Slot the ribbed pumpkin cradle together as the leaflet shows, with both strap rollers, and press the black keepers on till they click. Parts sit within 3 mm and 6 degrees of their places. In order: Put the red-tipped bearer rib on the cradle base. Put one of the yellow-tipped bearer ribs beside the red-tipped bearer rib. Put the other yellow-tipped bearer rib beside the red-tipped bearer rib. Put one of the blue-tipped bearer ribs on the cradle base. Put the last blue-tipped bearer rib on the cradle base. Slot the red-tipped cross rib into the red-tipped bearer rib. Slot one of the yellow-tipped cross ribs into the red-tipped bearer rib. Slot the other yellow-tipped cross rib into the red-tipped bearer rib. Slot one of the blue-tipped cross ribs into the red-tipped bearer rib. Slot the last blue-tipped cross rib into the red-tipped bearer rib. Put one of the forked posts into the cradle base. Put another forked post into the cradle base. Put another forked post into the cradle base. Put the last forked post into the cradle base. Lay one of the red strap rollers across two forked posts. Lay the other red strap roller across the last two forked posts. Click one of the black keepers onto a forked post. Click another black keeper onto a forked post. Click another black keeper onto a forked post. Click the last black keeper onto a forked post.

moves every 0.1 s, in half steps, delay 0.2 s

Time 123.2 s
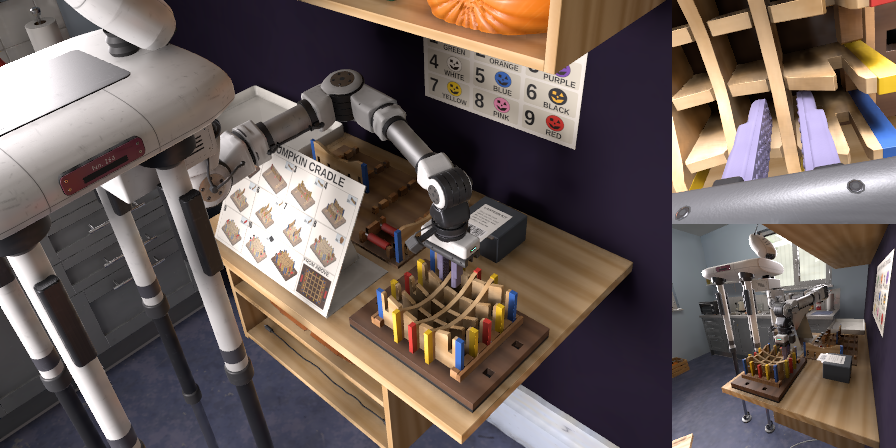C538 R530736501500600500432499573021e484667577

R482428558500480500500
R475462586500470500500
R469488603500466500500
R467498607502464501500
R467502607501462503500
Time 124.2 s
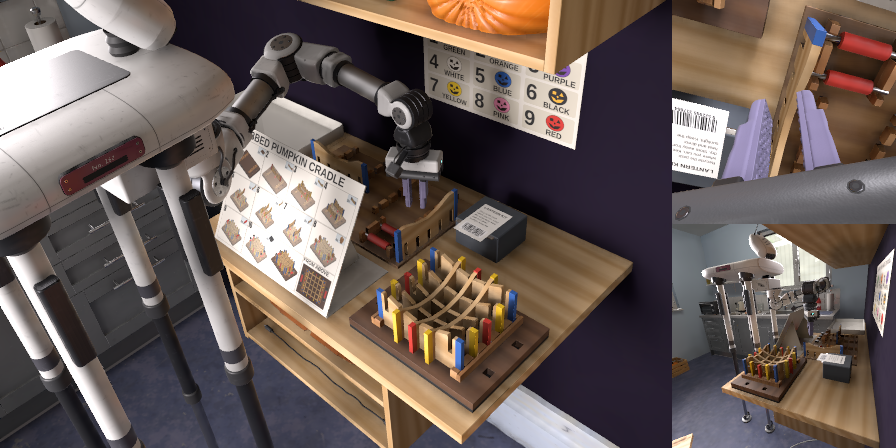C538 R516721544500600500404500529021e453657604

R456502603502464501500
R452502601501462503500
R447500601499462502500
R444500599500462500500
R441502596500462500500
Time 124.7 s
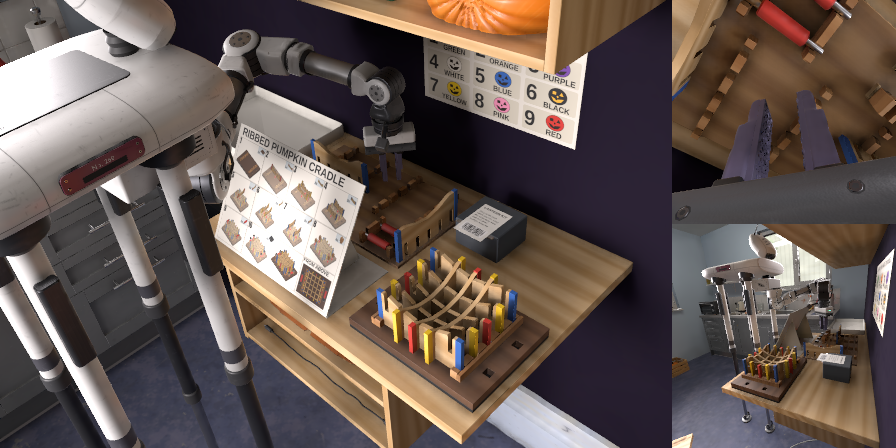C538 R502721574499600500400499491021e423656615

R440502593502462501500
R438502594502462501500
R436500593502464501500
R437500591500464500500
R439500590500464500500
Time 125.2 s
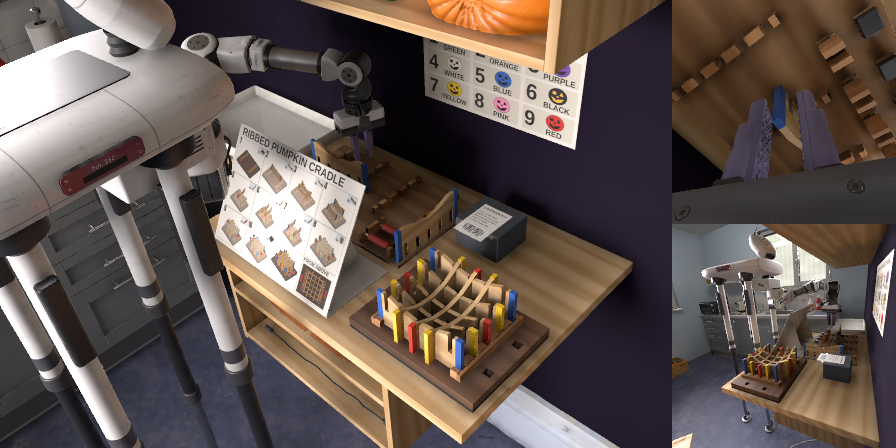C538 R488722597500600500408500460021e403656616

R446502582500468500500e440494486
R453502568500472500500e455494487
R465500552502478501500
R475500537502486501500
R485500522500492500500
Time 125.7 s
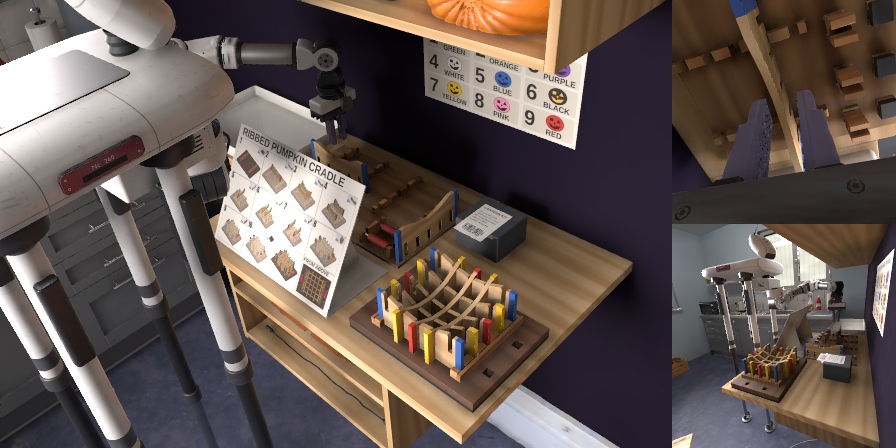C538 R472722619500600500425500434021e383656613

hold
hold
hold
R500516509
R496534521
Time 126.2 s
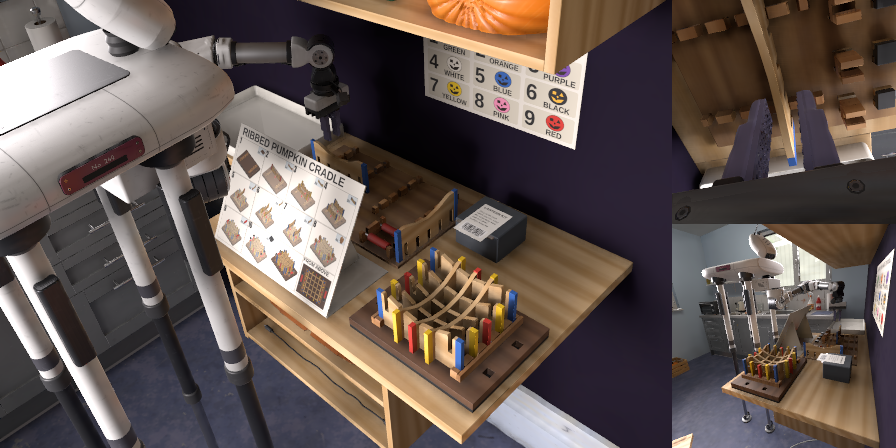C538 R470722621500600500427500432021e381656612

R493556528499500502500
R494570530
R496578522
R496576512
R497570505
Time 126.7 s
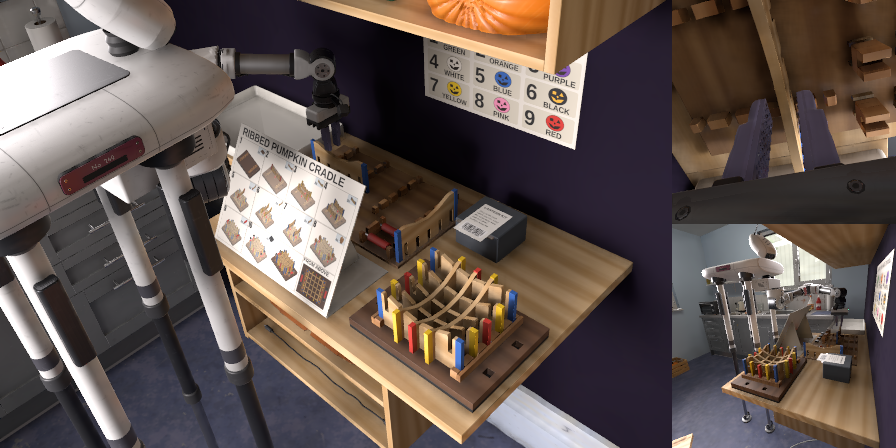C538 R469737628499600499427499432021e382664615

R501560503
R500544500
R500528500
R500514500
R500504500
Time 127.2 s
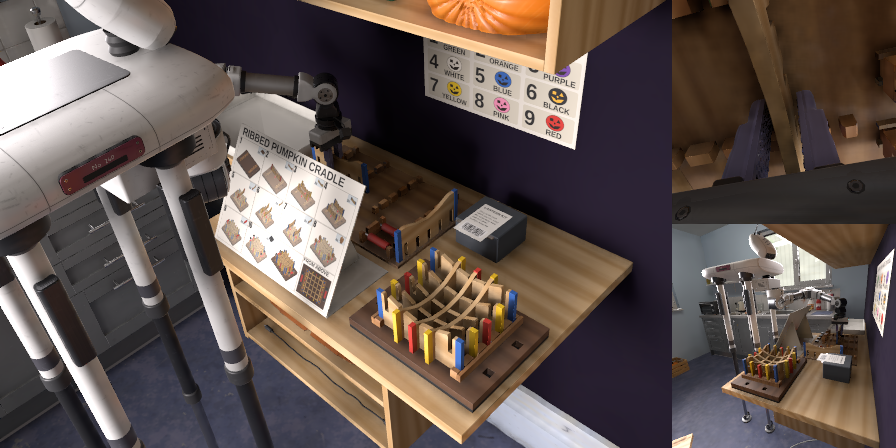C538 R469750628499600499427499432021e383671616

hold
hold
R500500500502500501480
hold
hold
hold
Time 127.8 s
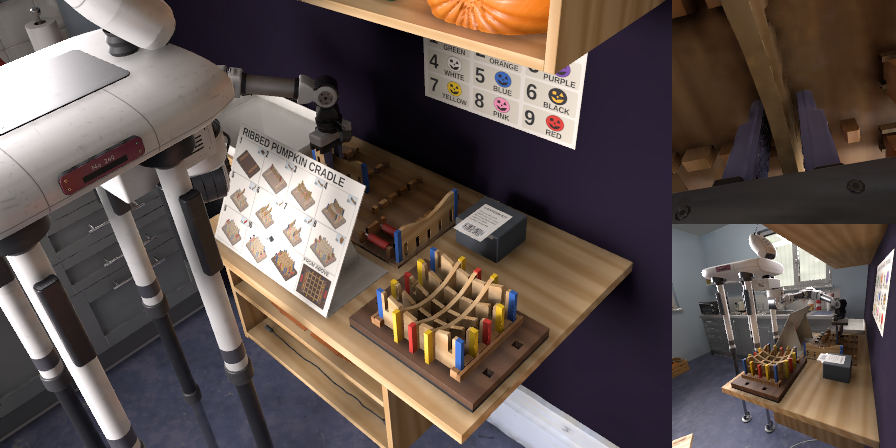C538 R469752628499600500427499432014e383671616

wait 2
R500490500
R500472500
R500446500
R500422500
R500408500
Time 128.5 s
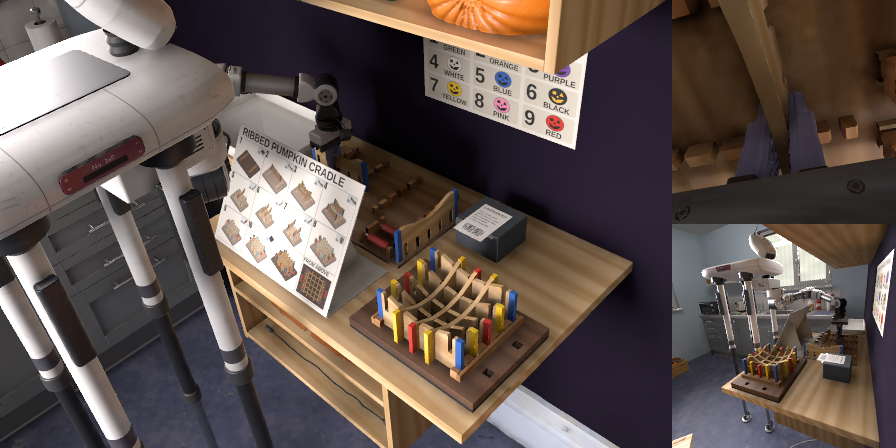C538 R469748628499600500427499432009e383668616

R500406500
R500414500
R500428500
R500446500
R500462500
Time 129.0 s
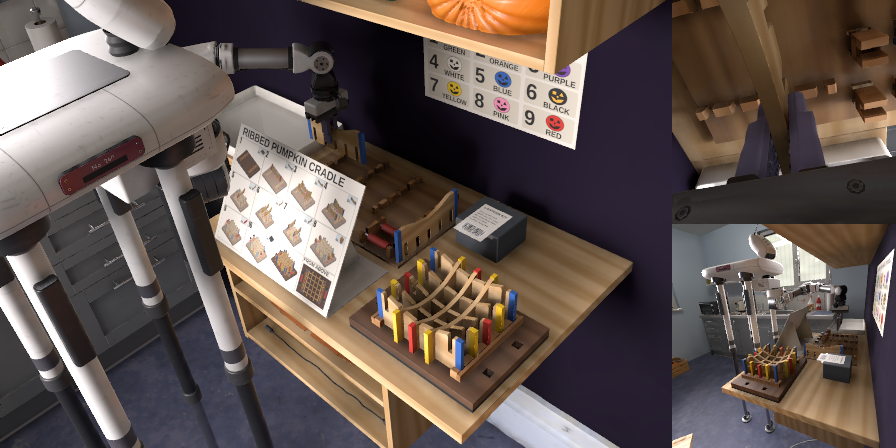C538 R469725628499600500427499432009e381657613

R502478501
R500492500
hold
hold
hold
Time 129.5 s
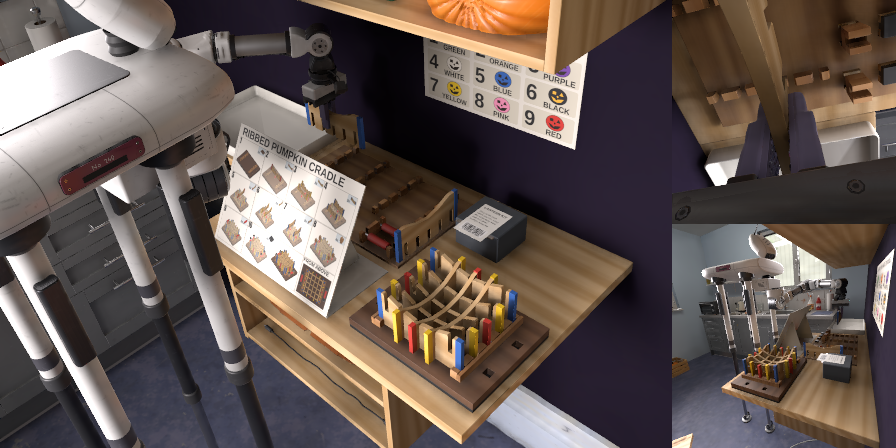C538 R469718628499600500427499432009e381655612

R515500483498494499500
R531500464498488499500
R549500442500482500500
R562500428501478498500e554490509
R570500418501474498500e565512517
R572500413500474500500e576516518
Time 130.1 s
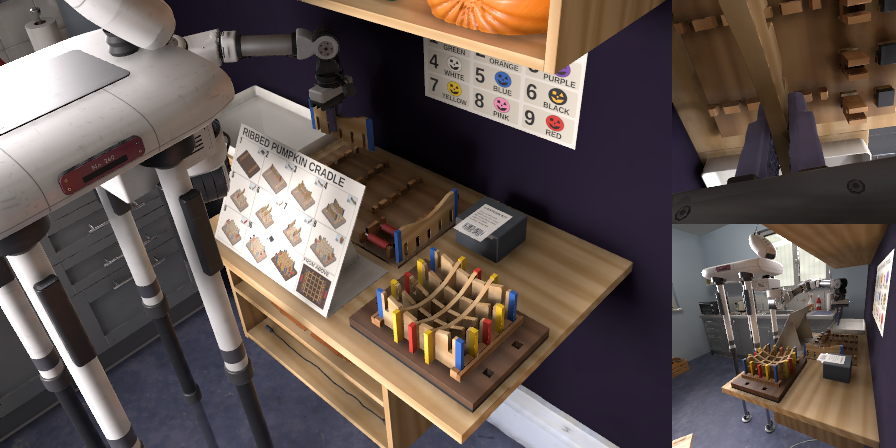C538 R477718619499600500435499424009e389653613

R574502414500474500500
R574502414500472500500
R574500414498472499500
R574500414499472497500e591506496
R574502414499472497500e596522496
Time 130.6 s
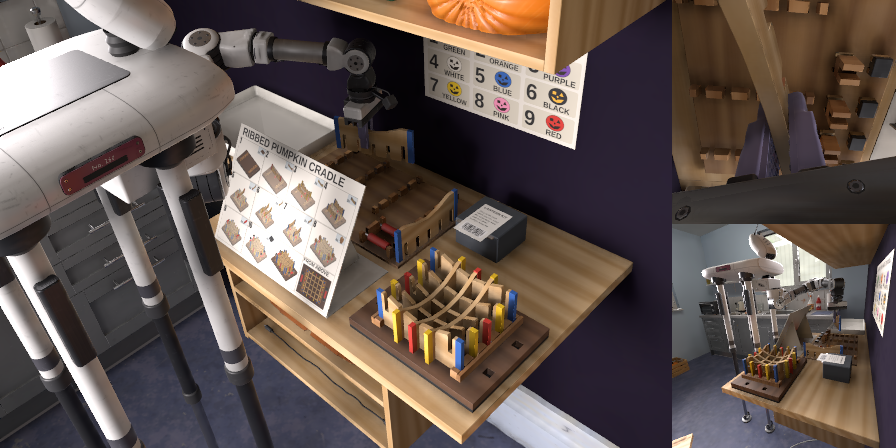C538 R496718597498600501455500411009e412652615

R572502413500474500500e597514488
R573500411500474500500
R570500410501472498500
R562500406499472497500
R555500402498472499500
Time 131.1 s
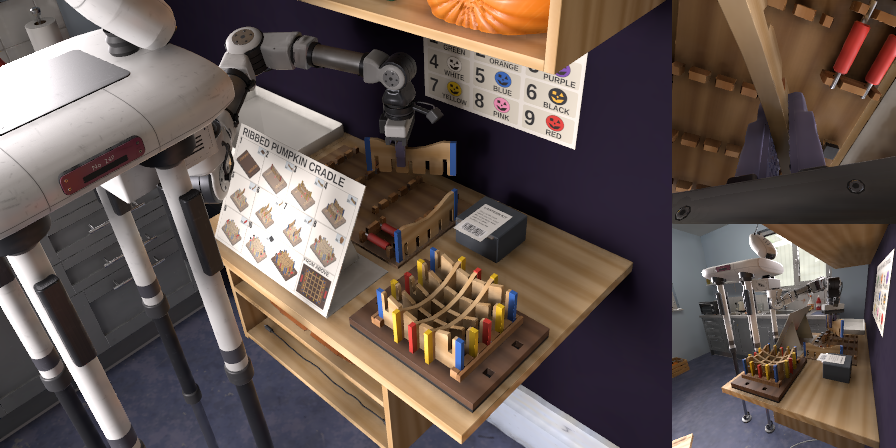C538 R516719574499600501479500402009e438654610

R548500399500472500500
R539502394500472500500e578508456
R527502391499472497500e573524460
R519502389499470497500e567514455
R513500388500472500500
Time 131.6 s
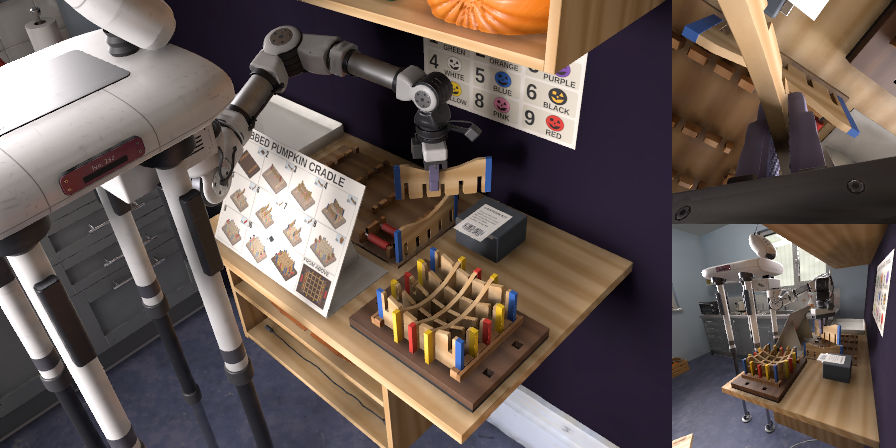C538 R528719550499600501503501400009e456653601

R510500386500472500500
R508500385500472500500
R505500386498474499500
R504500388498474499500
R505500386500472500500
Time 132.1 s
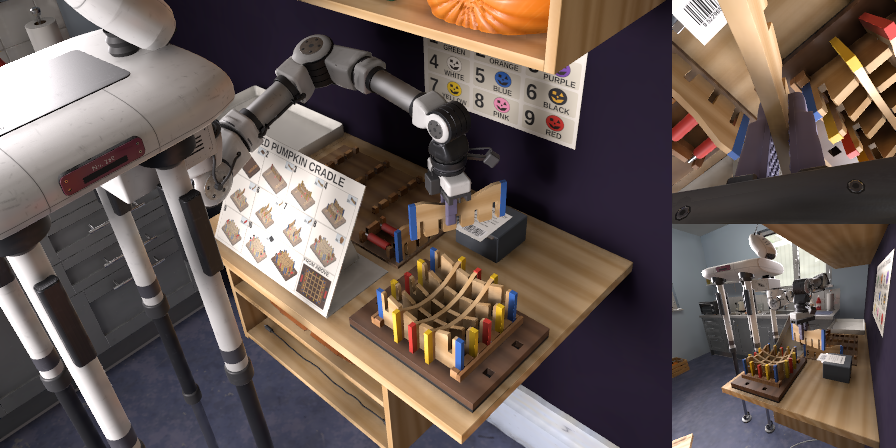C538 R533719517499600501531501405009e476653582

R507502387500472500500
R507502387501474498500
R506500389499474497500
R503500394498474499500
R503500408498478499500
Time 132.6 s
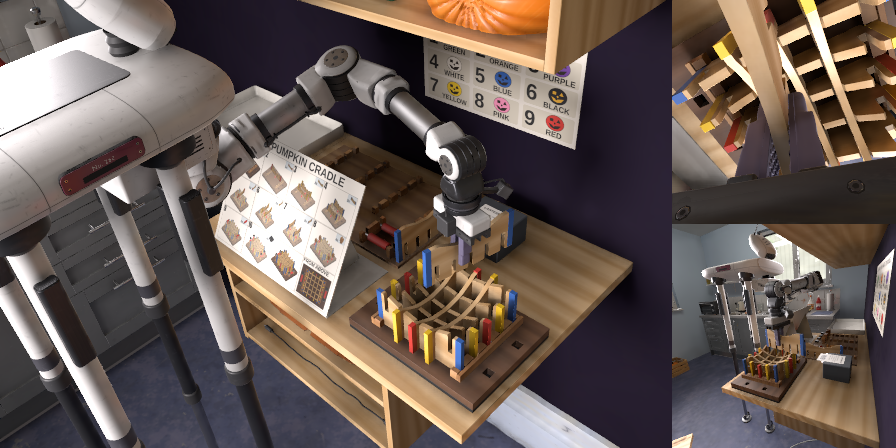C538 R534720487500600501554501416009e488652560

R503500426500482500500
R503500448500488500500
R502500465500492500500
R502500483
hold
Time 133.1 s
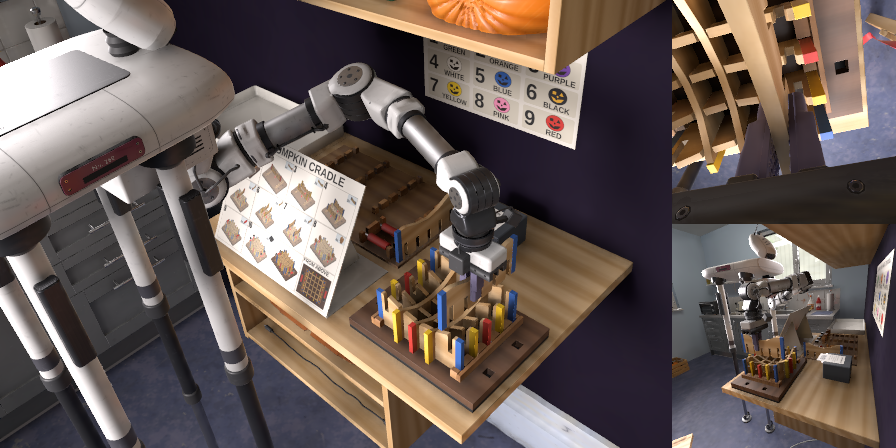C538 R536720467500600501567501426009e492653544

hold
hold
hold
R500518500
R499538502
R499550502
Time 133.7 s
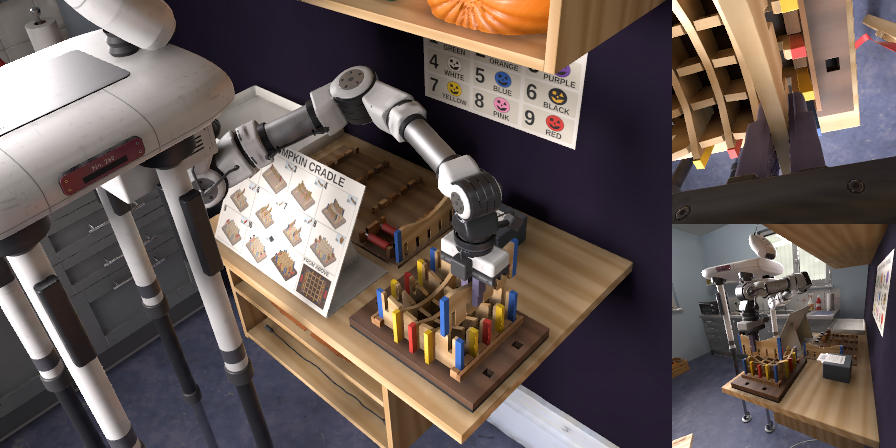C538 R536721465500600501568501427009e493654544

R500552500
R500550500
R498546499
R500538500
R500532500
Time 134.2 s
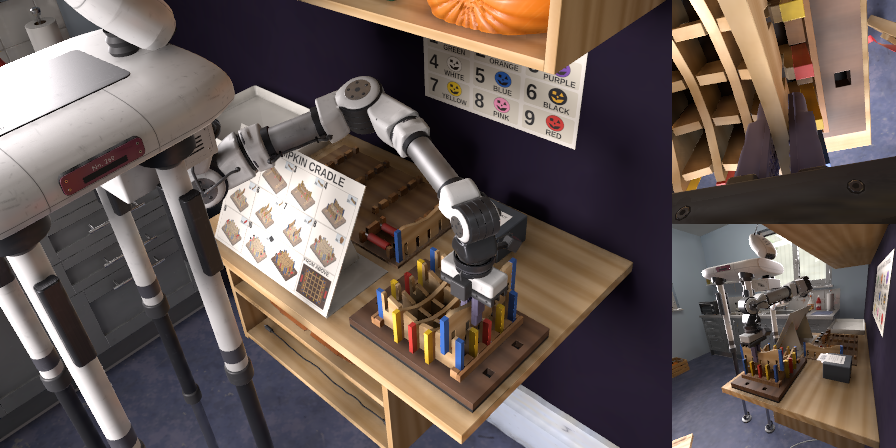C538 R536735466500600501568501427009e495660544

R500528500
R500528500
R500528500
R500526500
R500524500
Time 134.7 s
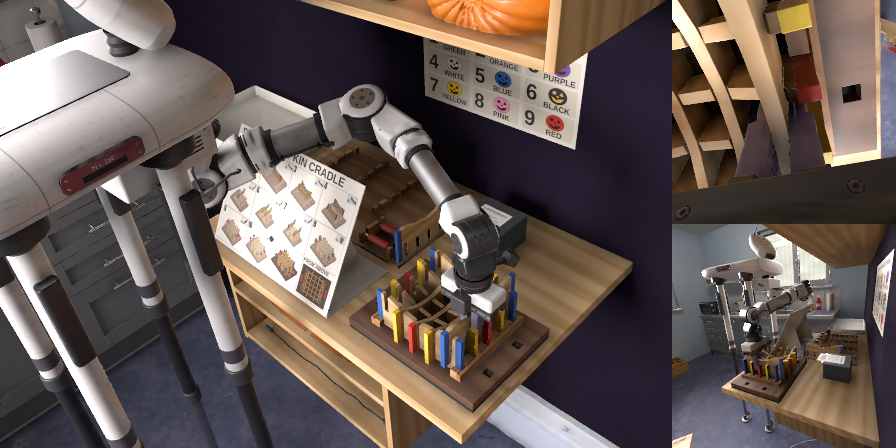C538 R536743466500600501568501427009e496664543

R500520500
R500512500
hold
R500502500
hold
